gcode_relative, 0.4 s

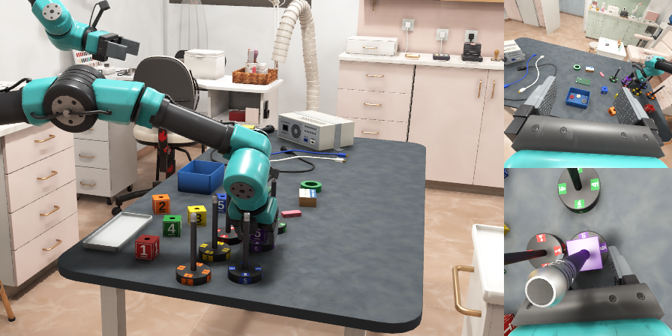R 790 -509 40, 29 44 -85, 83 -56 -1, 62. L 574 18 383, 88 -41 -22, -43 -90 -2, 94. Camera 393 -1702 563, 29 91 -29, 96 -29 3

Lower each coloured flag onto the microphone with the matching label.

T1 G91 G1 X-9.7 Y-15.1 Z35.3
